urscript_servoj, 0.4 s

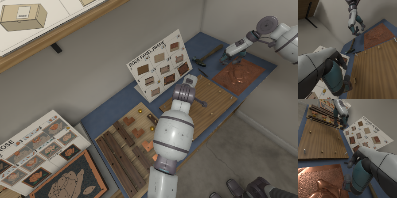R joints 35 38 -13 88 69 -80 -48, 685 -345 908, 0 0 -100, 52 85 0, 12, tips 25 36 133, 26 81 135, 8 55 93. L joints 47 31 -52 103 41 -51 -4, 686 -17 916, 27 -9 -96, -56 80 -23, 10, tips 24 -37 133, 26 -80 135, 9 -54 93. Torso joints 556. Base. Camera 341 328 1607, 52 -16 -84, -52 -84 -16
servoj([0.6168, 0.6660, -0.2300, 1.5306, 1.2074, -1.3989, -0.8343]) # right
rq_move(230) # right
set_thumb([0.025, 0.036, 0.133]) # right
set_index([0.026, 0.081, 0.135]) # right
set_middle([0.008, 0.055, 0.093]) # right
servoj([0.8144, 0.5440, -0.9017, 1.7947, 0.7226, -0.8840, -0.0681]) # left
rq_move(234) # left
set_thumb([0.024, -0.037, 0.133]) # left
set_index([0.026, -0.080, 0.135]) # left
set_middle([0.009, -0.054, 0.093]) # left
set_torso([0.556])
set_base([0.000, 0.000, 0.0000])

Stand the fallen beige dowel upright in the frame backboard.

set_thumb([0.025, 0.036, 0.132]) # right
set_middle([0.009, 0.055, 0.093]) # right
servoj([0.6754, 0.4146, -0.7322, 1.8017, 0.3776, -1.0523, 0.4240]) # left
set_base([0.000, 0.000, 0.0003])
